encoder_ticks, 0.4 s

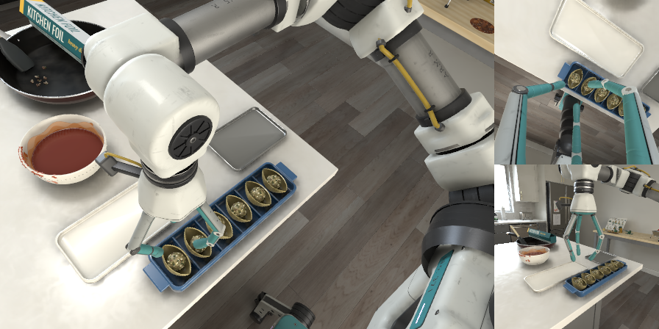R joints 120 9 -96 95 -65 87 -1, 398 123 136, 0 0 -100, -9 -100 0, 55, tips 0 -34 199, 29 17 200, -29 17 200. Torso joints 299. Base. Camera 235 261 656, 27 -51 -81, -77 -62 14
3417,2152,955,3128,1309,3034,2037,55,0,-34,199,29,17,200,-29,17,200,299,0,0,2048

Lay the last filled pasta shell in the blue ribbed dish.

done
